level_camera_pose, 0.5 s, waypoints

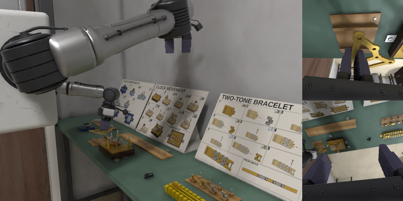R 108 -27 1021, 0 100 0, 54 0 -84, 94. L -248 349 1211, -26 96 -9, 33 0 -94, 9. Base. Camera 424, 0 17 98, 100 2 0
R527493505500600500554500416094 L438587553474596491533500406009 B500500500

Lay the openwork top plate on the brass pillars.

L454578534475596510463500407000
